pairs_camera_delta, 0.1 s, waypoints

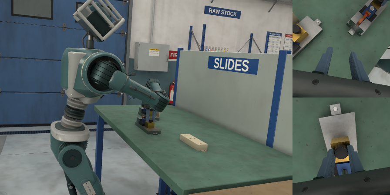R 25 128 1662, -7 99 15, -90 0 -44, 27. L -97 -2 1895, 40 89 -22, -61 8 -79, 36. Base. Camera 451, 7 -99 -15

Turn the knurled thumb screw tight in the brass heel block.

R: position x=+0 y=+1 z=+0 rotation rx=+0.1 ry=-0.3 rz=-0.2 grip=+19 | L: position x=+1 y=+0 z=+0 rotation rx=+0.0 ry=+0.5 rz=+0.0 | base forward=+0 left=+0 turn_left=+0.0
